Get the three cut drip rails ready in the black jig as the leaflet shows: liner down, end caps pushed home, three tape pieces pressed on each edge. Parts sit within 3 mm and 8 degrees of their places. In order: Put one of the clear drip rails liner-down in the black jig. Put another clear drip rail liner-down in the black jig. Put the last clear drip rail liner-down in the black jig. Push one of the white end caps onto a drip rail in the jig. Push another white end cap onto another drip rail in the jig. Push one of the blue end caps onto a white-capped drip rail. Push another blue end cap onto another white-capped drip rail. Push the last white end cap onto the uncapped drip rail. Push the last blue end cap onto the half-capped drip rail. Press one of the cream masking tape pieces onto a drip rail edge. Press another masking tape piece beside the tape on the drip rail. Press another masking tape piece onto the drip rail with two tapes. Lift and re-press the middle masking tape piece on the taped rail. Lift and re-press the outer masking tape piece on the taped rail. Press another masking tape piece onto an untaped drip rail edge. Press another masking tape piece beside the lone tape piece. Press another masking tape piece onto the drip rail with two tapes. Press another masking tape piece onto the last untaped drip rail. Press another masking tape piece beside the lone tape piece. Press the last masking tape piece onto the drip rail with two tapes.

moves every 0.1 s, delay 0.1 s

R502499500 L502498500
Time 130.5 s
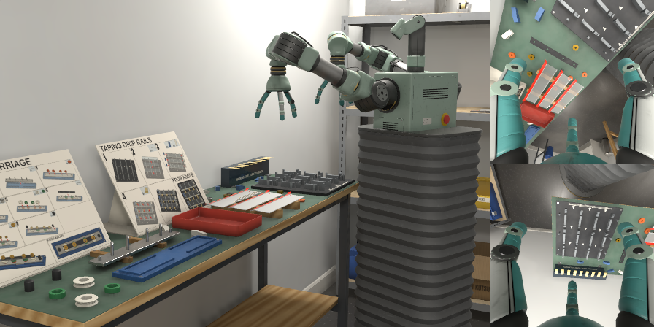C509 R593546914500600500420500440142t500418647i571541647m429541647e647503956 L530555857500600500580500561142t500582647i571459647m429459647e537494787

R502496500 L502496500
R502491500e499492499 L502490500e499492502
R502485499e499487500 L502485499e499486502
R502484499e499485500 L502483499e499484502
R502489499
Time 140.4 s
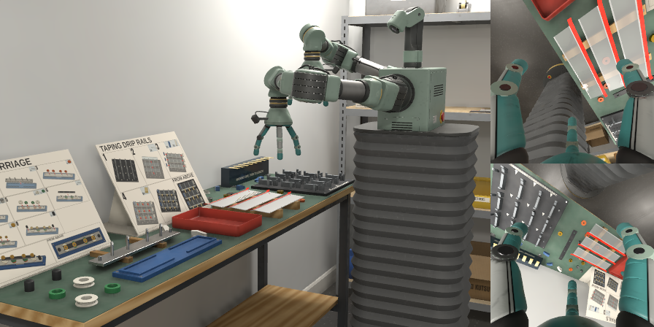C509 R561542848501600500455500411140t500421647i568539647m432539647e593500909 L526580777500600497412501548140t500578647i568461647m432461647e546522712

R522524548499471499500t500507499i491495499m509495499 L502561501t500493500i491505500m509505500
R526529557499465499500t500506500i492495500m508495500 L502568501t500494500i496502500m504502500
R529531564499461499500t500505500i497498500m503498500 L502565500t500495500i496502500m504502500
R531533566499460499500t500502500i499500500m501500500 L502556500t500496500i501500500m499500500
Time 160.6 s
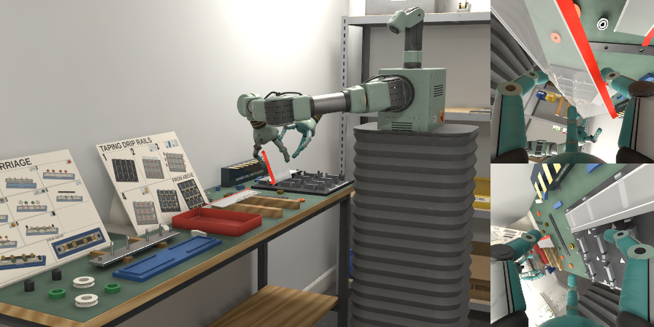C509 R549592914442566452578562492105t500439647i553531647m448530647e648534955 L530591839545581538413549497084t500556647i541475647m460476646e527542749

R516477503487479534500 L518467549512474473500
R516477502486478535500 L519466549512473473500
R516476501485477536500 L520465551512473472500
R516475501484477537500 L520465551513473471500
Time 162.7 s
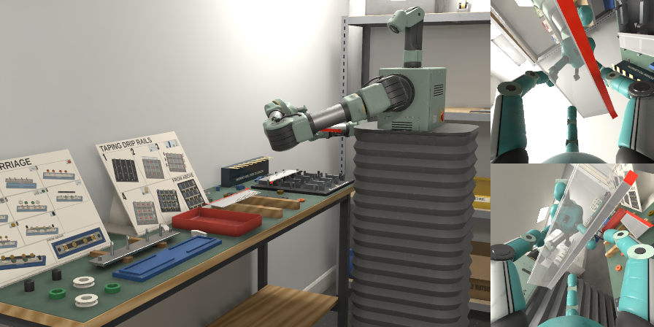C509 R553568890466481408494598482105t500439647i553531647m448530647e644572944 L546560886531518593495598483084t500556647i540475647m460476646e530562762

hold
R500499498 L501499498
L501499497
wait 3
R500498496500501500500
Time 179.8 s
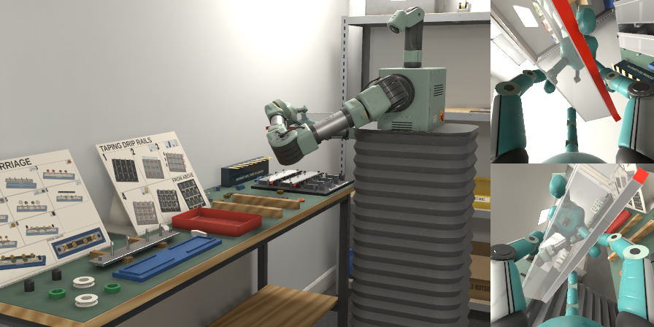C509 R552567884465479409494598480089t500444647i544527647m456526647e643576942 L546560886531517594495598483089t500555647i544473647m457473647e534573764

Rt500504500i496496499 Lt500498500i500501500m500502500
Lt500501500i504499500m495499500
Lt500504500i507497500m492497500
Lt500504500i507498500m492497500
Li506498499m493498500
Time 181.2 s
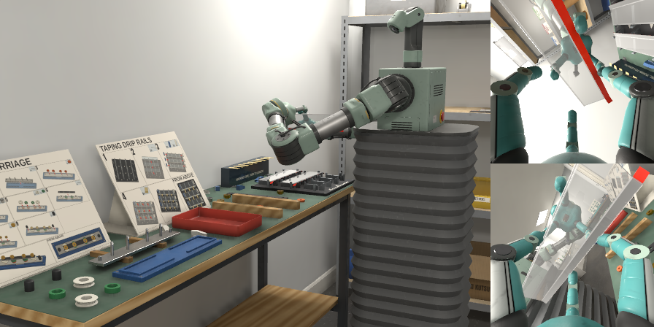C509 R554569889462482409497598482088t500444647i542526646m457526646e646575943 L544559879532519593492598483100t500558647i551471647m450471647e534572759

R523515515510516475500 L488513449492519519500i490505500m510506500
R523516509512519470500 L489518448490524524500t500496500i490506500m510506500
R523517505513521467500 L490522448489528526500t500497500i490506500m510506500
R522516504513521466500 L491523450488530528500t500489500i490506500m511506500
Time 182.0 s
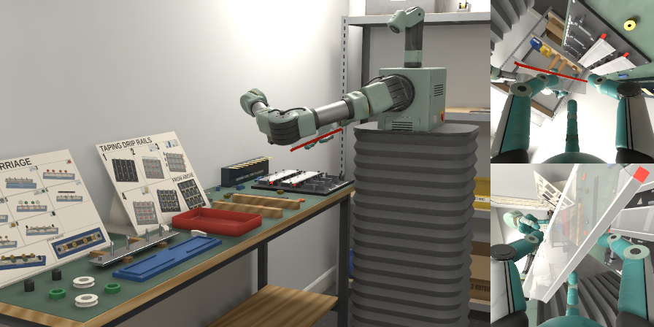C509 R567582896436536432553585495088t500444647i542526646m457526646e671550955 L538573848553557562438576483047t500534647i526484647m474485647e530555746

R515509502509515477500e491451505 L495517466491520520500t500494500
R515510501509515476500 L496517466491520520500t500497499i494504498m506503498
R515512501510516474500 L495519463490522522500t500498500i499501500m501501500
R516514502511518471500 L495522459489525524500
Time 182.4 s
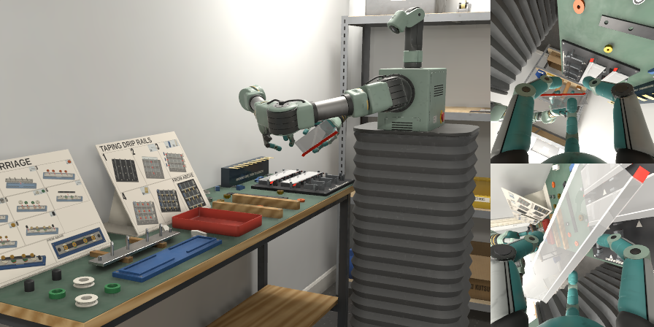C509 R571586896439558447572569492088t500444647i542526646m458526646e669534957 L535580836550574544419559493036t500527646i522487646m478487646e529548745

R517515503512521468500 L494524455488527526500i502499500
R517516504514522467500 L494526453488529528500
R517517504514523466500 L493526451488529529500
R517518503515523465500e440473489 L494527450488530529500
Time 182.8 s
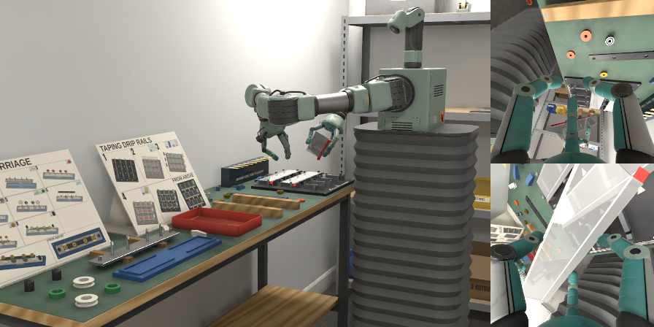C509 R577593898454583467589542482088t500444647i542526646m458526646e661526957 L533588822536591521407533513037t500527647i523487646m477487647e529541742

R518520503514522465500e435475483 L495525453488528527500
R517521502514521466500 L496522458489525524500
R516526502512518470500 L497517467491519519500
R513531502510515475500 L498512476494514514500
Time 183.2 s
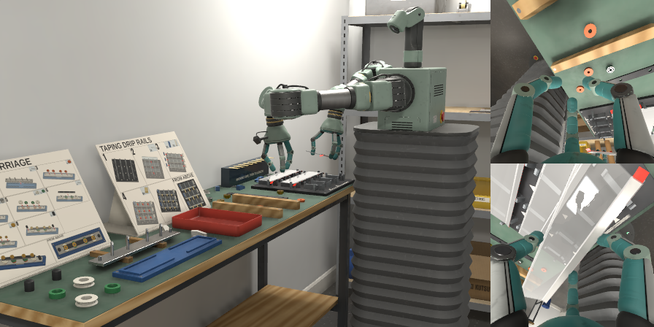C509 R583600900484598489592511463087t500443647i542526646m458526646e643518953 L530597806510599502408509539038t500527647i523487646m477487647e531536736

R510535501507511483500 L499507486496509509500
R507537501504507489500
R505532500
R503525500501501498500
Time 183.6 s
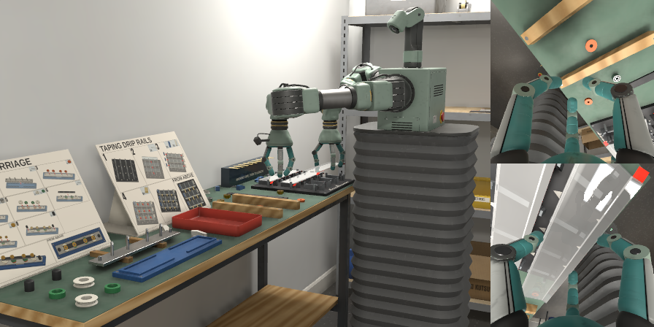C509 R587612900503600497588496452087t500443647i542526646m458526646e629520948 L529600801500600497412502548038t500527647i523487646m477487647e532535733

R502515500
hold
hold
hold
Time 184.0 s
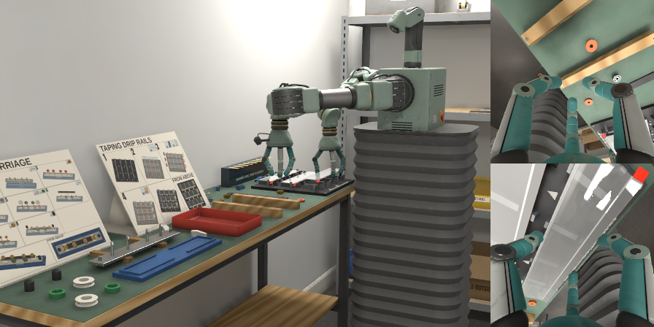C509 R587617900504600498588495452087t500443647i542526646m458526646e627525947 L529600801500600497413502548038t500527647i523487646m477487647e532535733

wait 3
R501498501
L502499501
hold
hold
L501499500
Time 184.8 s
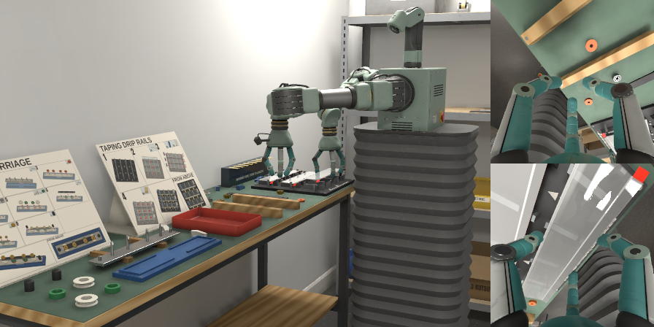C509 R587617901504600498588495452087t500443647i542526646m458526646e627525948 L529600802500600497413502548038t500527647i523487646m477487647e532535734

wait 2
R502504500
R503509500
R503513500501501500500
R503513500
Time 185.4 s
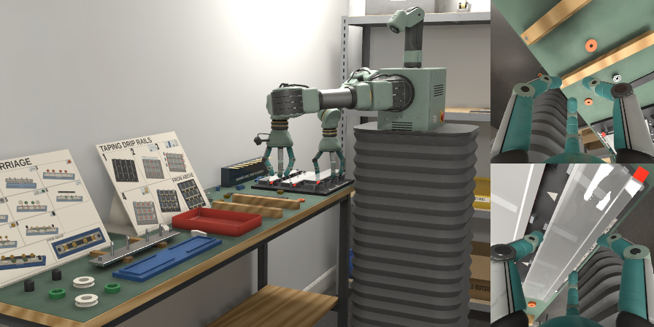C509 R587619901504600498588495452087t500443647i542526646m458526646e627526948 L529600802500600497413502548038t500527647i523487646m477487647e532535734

R502511500
R501508500500500501500t500505500
Rt500503500i500498500m500498500
Rt500501500i505501500m496501500
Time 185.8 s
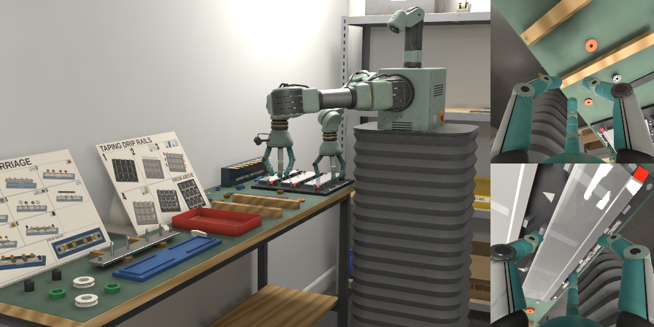C509 R587622901504600498587496451087t500444647i542526646m458526646e626528947 L529600802500600497413502548038t500527647i523487646m477487647e532535734

Rt500499500i508503500m493503500
Rt500499500i508503500m492503500
Rt500499500i507503500m492502500
Ri503501500m497501500
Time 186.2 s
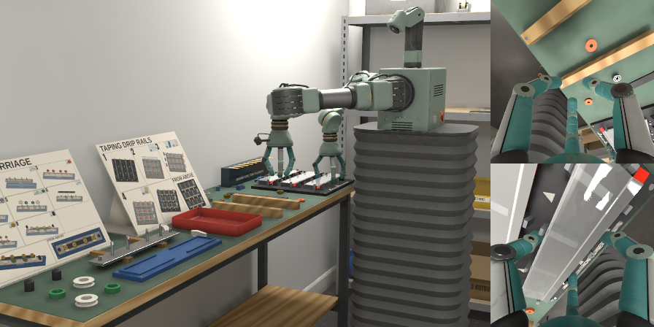C509 R587623901504600498587496451097t500443647i549528646m451529646e626529947 L529600802500600497413502548038t500527647i523487646m477487647e532535734

Ri501500500
hold
R502495500
R502489500t500505500i496498500m504497500e499490499
R501480499t500512500i489494500m511494500
R501471499i489494500m511494500
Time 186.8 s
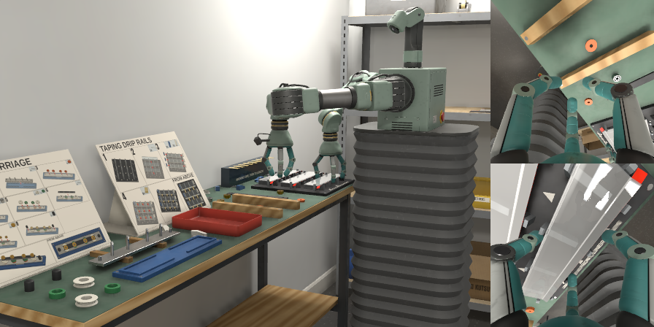C509 R587622901503600498587496451099t500443647i550529646m450529646e627528948 L529600802500600497413502548038t500527647i523487646m477487647e532535734

R501463499i489494500m511494500
R502459500t500507500i489494500m510494500
R501462500t500511500i490494500m510494500
R502470500t500512500i490494500m510494500
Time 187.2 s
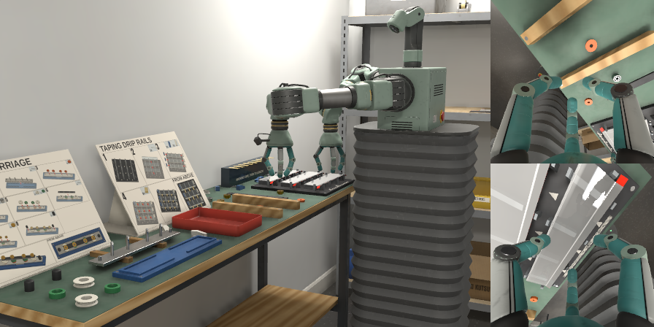C509 R587611901503600498587496452072t500455647i538522647m462522646e628521948 L529600802500600497413502548038t500527647i523487646m477487647e532535734

R501482500t500512500i490494500m510494500
R501490500t500503500i498499500m501499500
Rt500503499i496498499m504498499
Rt500503500i497499500m502499500
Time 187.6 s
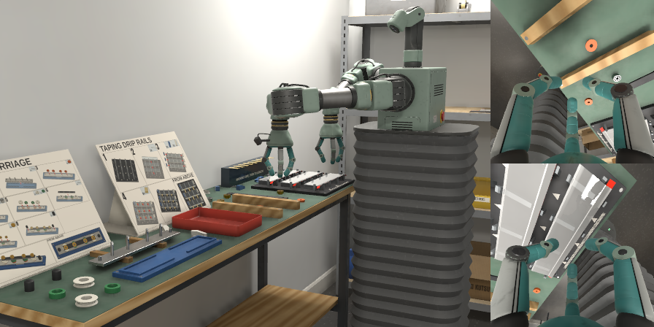C509 R587604901503600498587496452047t500468647i527515647m473516646e630516948 L529600802500600497413502548038t500527647i523487646m477487647e532535734

Rt500505500i496498500m504498500
Rm503498501
Ri497498499m503498499
Rt500502499i496498499m504498499
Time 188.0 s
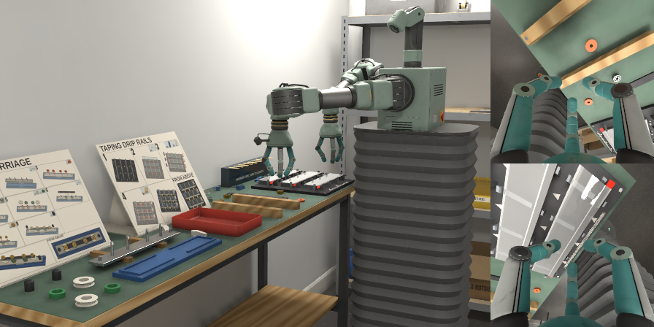C509 R587604901503600498587496452040t500472647i524514646m475514646e630516948 L529600802500600497413502548038t500527647i523487646m477487647e532535734

R502499503i498499499m502499499
R503498508t500503500i498499500m502499500
R506496518t500499501i502501501m498501501
R509493528t500501500i498499500m502499500
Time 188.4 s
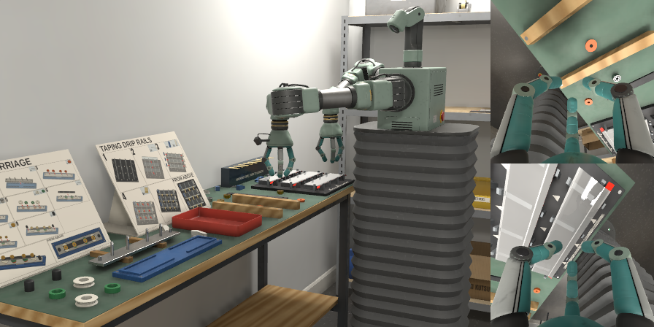C509 R588604902504600498587496452034t500474646i521513646m478513646e631516948 L529600802500600497413502548038t500527647i523487646m477487647e532535734

R511491536t500499501i502501501m499501501
R512490541t500499500
R512491538
R510493531
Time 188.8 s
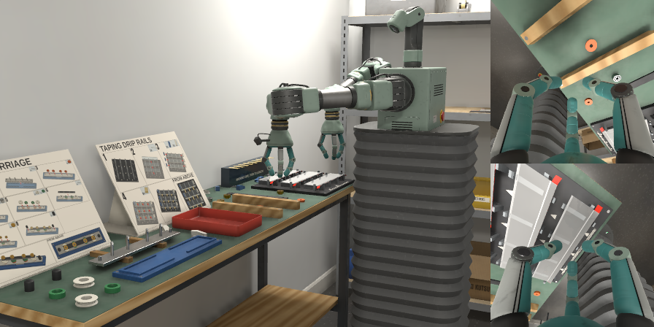C509 R591601913503600498587496451037t500473647i523513647m477513647e640515952 L529600802500600497413502548038t500527647i523487646m477487647e532535734

R507495520
R504497511
hold
hold
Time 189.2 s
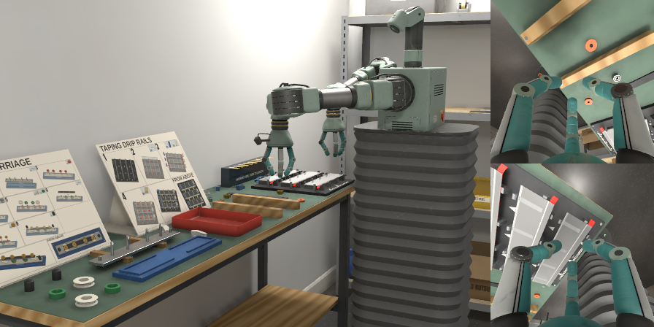C509 R593600920503600498587496452038t500473646i523514647m477514647e648514953 L529600802500600497413502548038t500527647i523487646m477487647e532535734

hold
hold
B501506504
B502517510
B504530517
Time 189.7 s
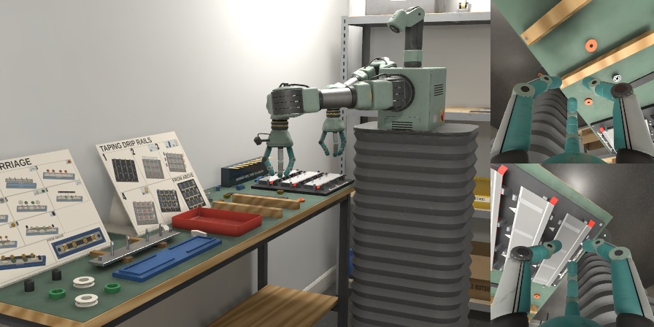C509 R592600920503600498588496452038t500473646i523514647m477514647e647514953 L529600801500600496412502548038t500527647i523487646m477487647e531535733

B505541524
B506551530
B506557534
B506561536
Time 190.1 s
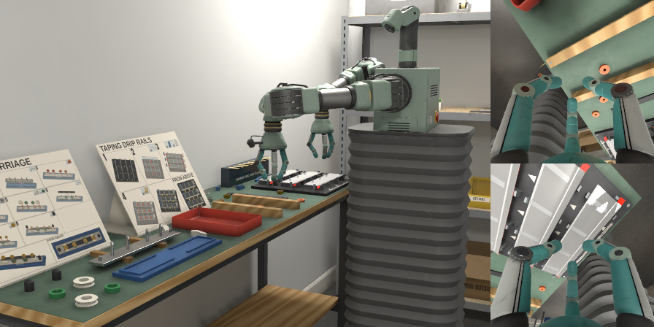C509 R576600903503600498591496458038t500473646i523514647m477514647e628514939 L521600780500600496409502542038t500527647i523487646m477487647e528535711

B506563537
B506562537
B506557534
B506551530
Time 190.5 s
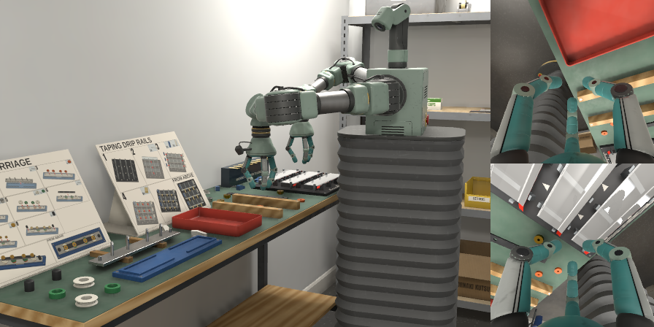C509 R553600872504600499594496467038t500473646i523514647m477514647e602514914 L511600744501600497405502532038t500527647i523487646m477487647e525535678

B505542525
B504531519
B502519512
B501509505
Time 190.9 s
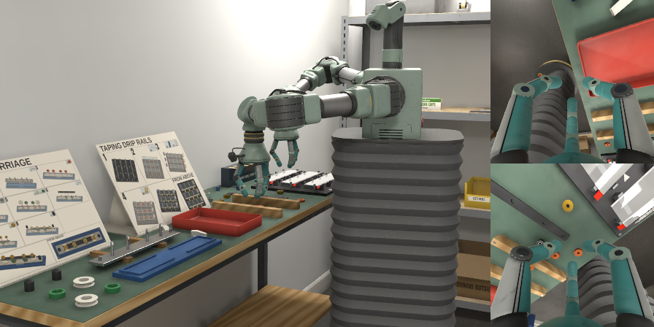C509 R538600849504600500597496475038t500473646i523514647m477514647e584514895 L505601718501600497403502525038t500527647i523487646m477487647e525535654

B503509505
B508518511
B512531520
B516542527
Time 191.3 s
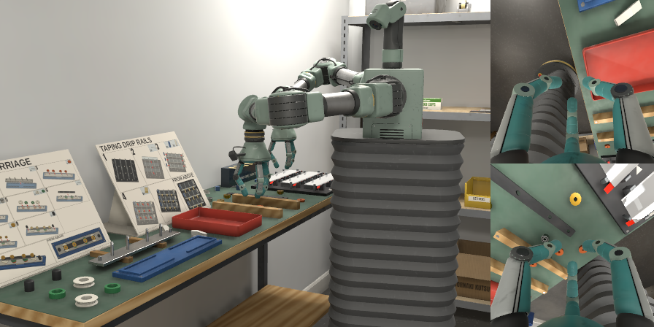C509 R535600845503600498597496477038t500473646i523514647m477514647e578514890 L505599714500600496403501523038t500527647i523487646m477487647e525535647

B519552532
B522559535
B522562537
B522561538
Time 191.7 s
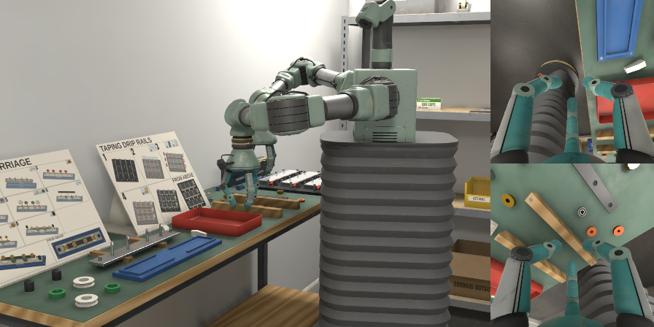C509 R514600816504600500599496486038t500473646i523514647m477514647e553514866 L496601682502600497401502514038t500527647i523487646m477487647e524535620

B521558537
B520554534
B517547529
B514537523
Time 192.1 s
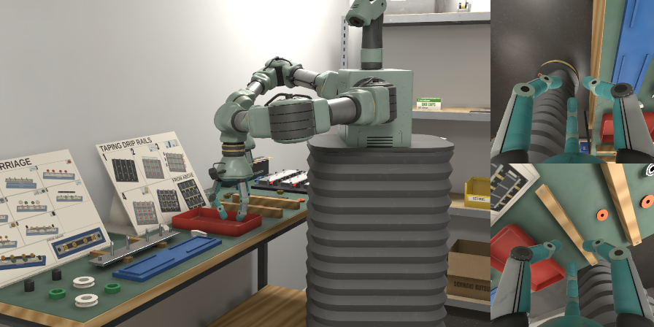C509 R495600783504600500600496496038t500473646i523514647m477514647e529514837 L491600648502600497400502504038t500527647i523487646m477487647e525535589

B510525516
B505513508
hold
hold
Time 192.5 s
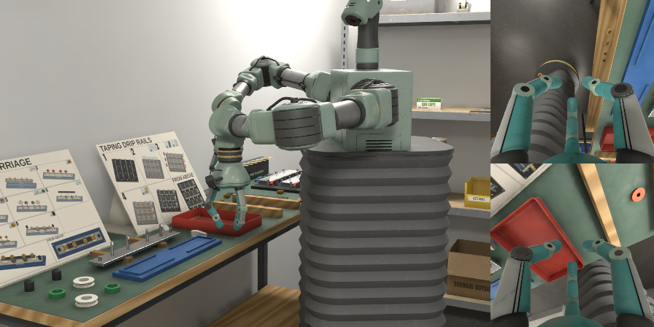C509 R487600765504600501600496501038t500473646i523514647m477514647e519514823 L490601630502600498400502499038t500527647i523487646m477487647e526534574

hold
hold
hold
hold
